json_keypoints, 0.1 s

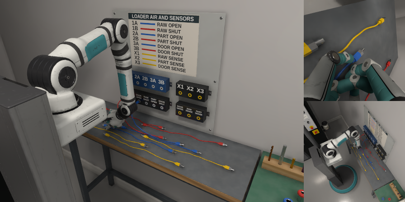R 469 234 899, 3 73 -68, 96 17 22, 21, tips 0 -16 146, -13 4 120, 15 22 108, -7 10 148, 20 7 92. Base. Camera -322 -642 1646, 73 51 -46, 56 -83 -4
{"arm": {"points": [465.7, 146.1, 981.2, 449.5, 230.1, 894.6, 488.7, 237.0, 903.7], "thumb": [0.0, -15.6, 145.8], "index": [-13.2, 3.9, 120.2], "middle": [15.5, 22.2, 108.2], "ring": [-7.2, 10.4, 148.0], "little": [19.9, 6.7, 92.1]}, "base": [0.0, 0.0, 0.000]}

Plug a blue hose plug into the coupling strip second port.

{"arm": {"points": [464.9, 140.1, 987.2, 446.9, 223.8, 900.2, 489.5, 231.3, 910.0], "thumb": [0.0, -15.5, 145.8], "index": [-14.1, 4.2, 118.5], "middle": [15.5, 22.3, 108.1], "ring": [-9.2, 14.4, 148.0], "little": [20.1, 6.8, 93.3]}, "base": [0.2, 0.1, 0.000]}
